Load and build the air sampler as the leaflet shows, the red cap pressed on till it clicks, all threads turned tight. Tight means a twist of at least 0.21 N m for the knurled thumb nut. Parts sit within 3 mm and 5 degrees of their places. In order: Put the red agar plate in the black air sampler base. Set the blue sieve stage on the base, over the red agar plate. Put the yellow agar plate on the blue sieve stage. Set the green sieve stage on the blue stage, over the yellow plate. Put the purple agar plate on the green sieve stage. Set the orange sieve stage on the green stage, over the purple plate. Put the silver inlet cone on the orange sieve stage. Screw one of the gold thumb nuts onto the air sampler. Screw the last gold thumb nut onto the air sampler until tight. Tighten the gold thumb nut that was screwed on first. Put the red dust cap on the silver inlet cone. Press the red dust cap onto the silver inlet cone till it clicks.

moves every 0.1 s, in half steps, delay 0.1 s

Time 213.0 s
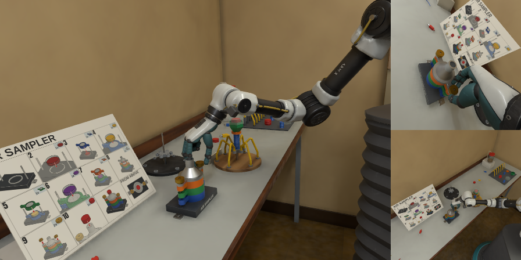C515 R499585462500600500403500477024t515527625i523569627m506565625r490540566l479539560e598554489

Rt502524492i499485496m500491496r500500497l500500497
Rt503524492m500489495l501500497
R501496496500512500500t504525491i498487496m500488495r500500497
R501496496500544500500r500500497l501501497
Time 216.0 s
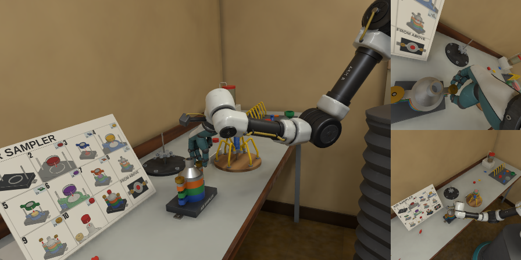C515 R499585462500600501452500588020t511529624i526566626m505562624r490543556l478542551e588560451

Rt503494500i499505499m501508501r501497503l501497503
Rt503497500i499501499m502507501r500498506l500499504
Ri499499500m501502501r500499504l500499503
R503498499500474500500r500500503l501500506
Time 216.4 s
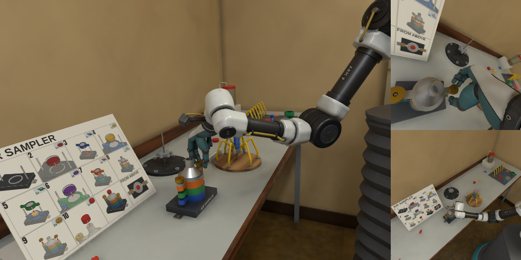C515 R499585461500600500452500588033t514523624i525571625m506571625r490540559l478540553e587560451

R500498500498428499500m500498500r500500502
R502498501500390500500r500500502
R501494503499372502500r500500502
R503494499499374502500r500500502
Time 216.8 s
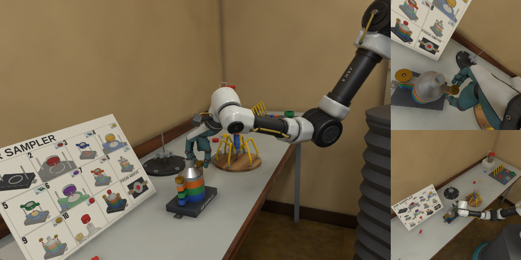C515 R499585461501600500421501562031t515523624i524570626m506570625r490540563l479539559e593562461

R503494499499380502500r500500502
R503494497499400502500t500508500i500494499m500496500r500500502
R503494497497442501500t500510500
R501496496498478499500t500504500i500494500m500496500
